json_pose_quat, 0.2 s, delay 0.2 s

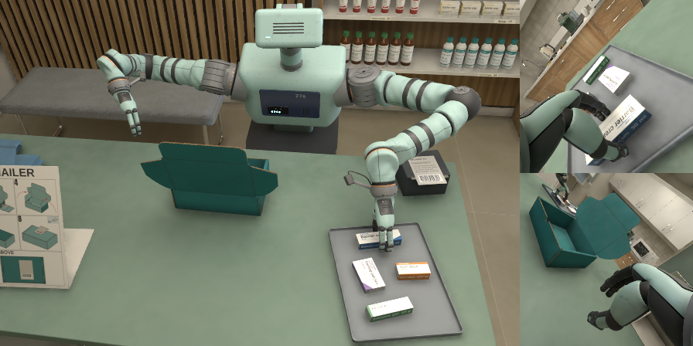R 357 -433 132, 22 13 -97, 84 48 25, 35, tips 13 15 104, 18 63 105, 4 63 105. L 602 272 23, 0 0 -100, -96 -27 0, 50, tips 13 -8 105, 17 -71 105, 4 -71 105. Base. Camera 1428 129 967, -73 -14 -67, -15 99 -4
{"right": {"position": [0.357, -0.433, 0.132], "rotation": [0.064, 0.498, 0.858, 0.110], "gripper": 0.035, "thumb": [0.013, 0.015, 0.104], "index": [0.018, 0.063, 0.105], "middle": [0.004, 0.063, 0.105]}, "left": {"position": [0.602, 0.272, 0.023], "rotation": [0.002, -0.795, 0.606, 0.001], "gripper": 0.050, "thumb": [0.013, -0.008, 0.105], "index": [0.017, -0.071, 0.105], "middle": [0.004, -0.071, 0.105]}, "base": [0.000, 0.000, 0.000]}

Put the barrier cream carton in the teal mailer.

{"right": {"position": [0.357, -0.433, 0.131], "middle": [0.004, 0.064, 0.105]}, "left": {"position": [0.602, 0.272, 0.018], "rotation": [0.002, -0.793, 0.609, 0.002], "gripper": 0.042, "thumb": [0.013, -0.012, 0.105], "index": [0.017, -0.066, 0.105], "middle": [0.004, -0.066, 0.105]}}
